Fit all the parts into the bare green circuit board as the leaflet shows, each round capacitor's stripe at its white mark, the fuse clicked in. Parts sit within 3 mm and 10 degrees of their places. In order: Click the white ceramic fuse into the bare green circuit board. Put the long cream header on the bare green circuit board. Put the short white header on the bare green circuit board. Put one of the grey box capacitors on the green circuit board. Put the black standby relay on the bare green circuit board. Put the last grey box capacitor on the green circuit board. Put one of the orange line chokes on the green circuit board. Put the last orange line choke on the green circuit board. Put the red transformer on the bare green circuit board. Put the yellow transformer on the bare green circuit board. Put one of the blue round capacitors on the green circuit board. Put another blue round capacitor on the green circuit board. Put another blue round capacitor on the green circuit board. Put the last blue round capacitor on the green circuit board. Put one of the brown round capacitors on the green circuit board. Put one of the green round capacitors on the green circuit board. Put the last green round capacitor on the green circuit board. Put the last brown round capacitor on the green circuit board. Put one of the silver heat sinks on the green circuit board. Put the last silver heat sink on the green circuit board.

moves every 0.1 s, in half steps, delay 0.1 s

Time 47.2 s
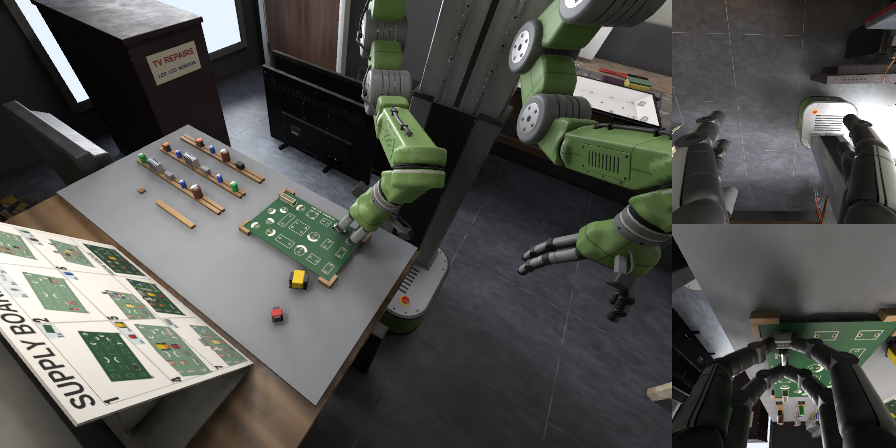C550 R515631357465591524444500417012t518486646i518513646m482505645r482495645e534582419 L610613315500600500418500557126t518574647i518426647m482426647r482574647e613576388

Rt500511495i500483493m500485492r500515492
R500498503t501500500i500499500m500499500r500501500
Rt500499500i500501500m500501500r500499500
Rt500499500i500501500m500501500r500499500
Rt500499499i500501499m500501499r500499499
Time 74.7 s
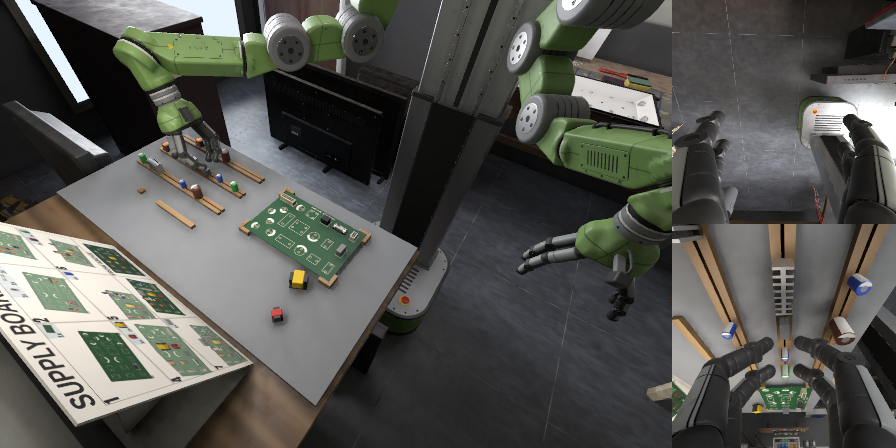C550 R424626404535591476556500583022t518481647i518519647m482518647r482482646e476567441 L609613316500600500418500557126t518574647i518426647m482426647r482574647e613577388

hold
hold
R503506500
R503516500
R503522500
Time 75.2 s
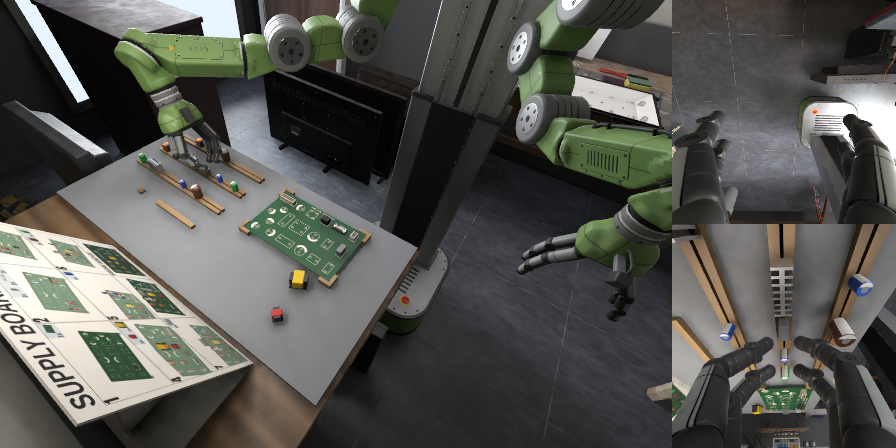C550 R424627404535591476556500583022t518481647i518519647m482518647r482482646e477567441 L609613316500600500418500557126t518574647i518426647m482426647r482574647e613577388

R501520501t500503500i500497500m500497500r500502500
R503514503t500505500i500495500m500495500r500505500
R501506501t500505500i500495500m500495500
R503502500t500505500i500495500m500495500r500505500
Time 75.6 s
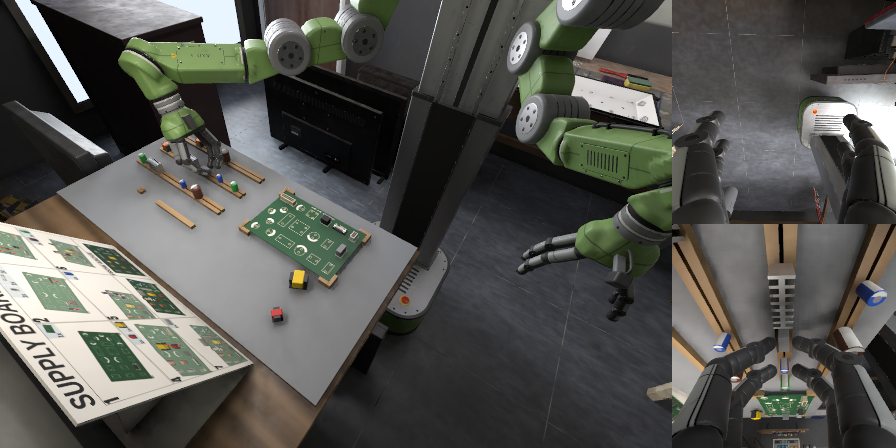C550 R424631404535590476556500583015t518485647i518516647m482515647r482484647e476569441 L609613315500600500418500557126t518574647i518426647m482426647r482574647e613577388

Rt500505500i500494500m500495500r500505500
Rt500505500i500494500m500495500r500505500
Rt501500500i500499500m500495500r500505500
Ri500500499m500495500r500505500
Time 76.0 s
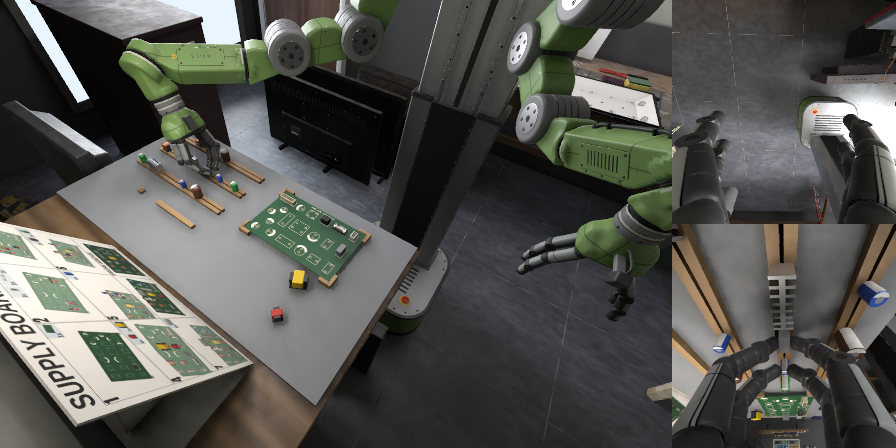C550 R424631404535591476556500583009t518488648i518513648m482510647r482490647e476570441 L609613316500600500418500557126t518574647i518426647m482426647r482574647e613577388

Rt500500499m500495500r500505500
Rt500507497i500490496m500494497r500506497
Rt500516493i500478490m500483490r500517490
Rt500523489i500468483m500473482r500527483
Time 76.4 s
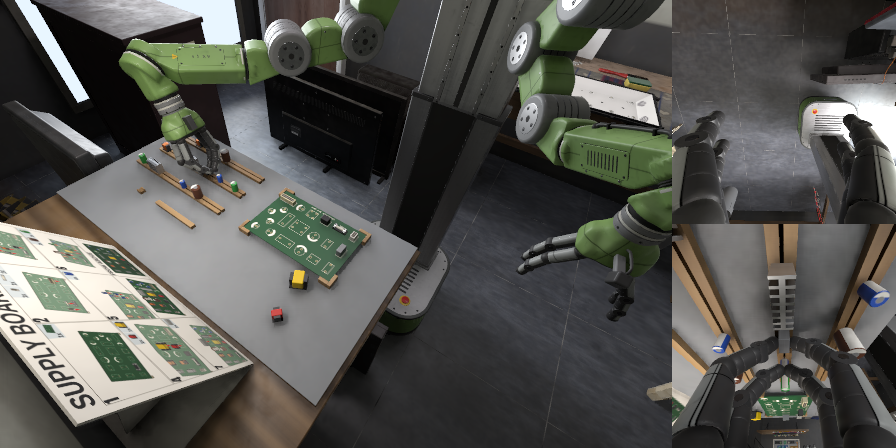C550 R425631404535591476556500583008t519489647i518512647m482506646r482494646e476570441 L609613316500600500418500557126t518574647i518426647m482426647r482574647e613577388

Rt500524488i500467481m500472481r500528482
R504490499500502500500t500523488i500467481m500472482
R507482496500504500500
R518468487500510500500
R530456473500516500500
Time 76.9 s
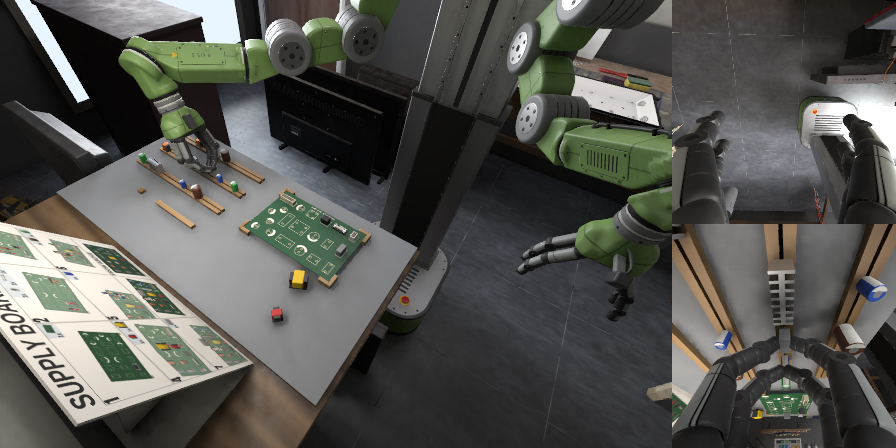C550 R425629403535591476558500582006t519490646i518512646m482505645r482495645e477569441 L609613316500600500418500557126t518574647i518426647m482426647r482574647e613577388

R549462456500526500500
R564476440500534500500
R579488424500544500500
R588496413500550500500
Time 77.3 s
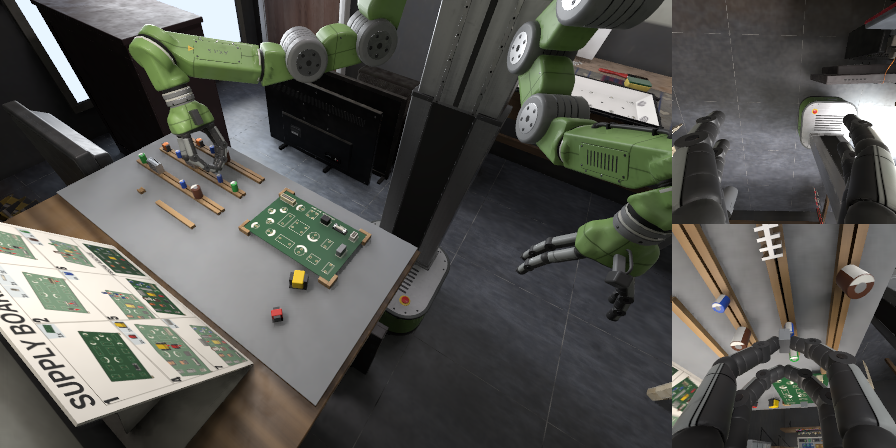C550 R434622394529591470572500570006t519490646i518512646m482505645r482495645e488574440 L609613316500600500418500557126t518574647i518426647m482426647r482574647e613577388

R594500410499554499500e585552499
R598500409497556497500e581546500 Le499498499
R598498409499556499500
R598498409499556499500
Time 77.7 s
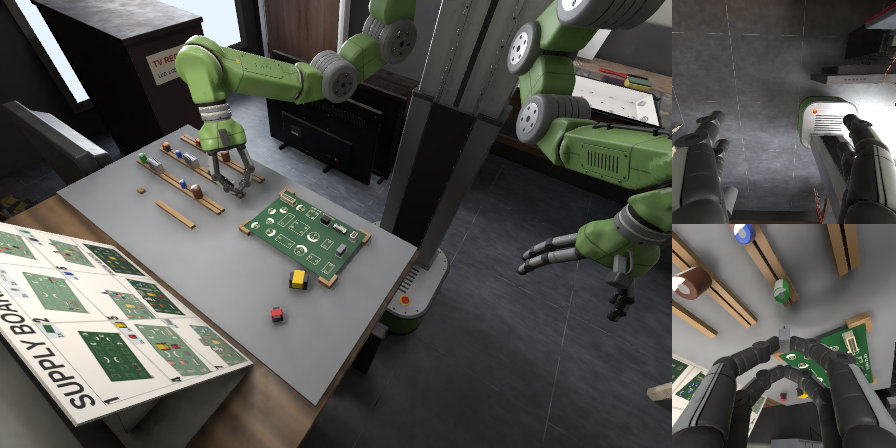C550 R453622375515591461593501538006t519490646i518512646m482505645r482495645e506586440 L610613315500600500418500557126t518574647i518426647m482426647r482574647e613577388

R600498411499558499500
R600500413499558499500
R598500415497556500500
R597500416497556500500
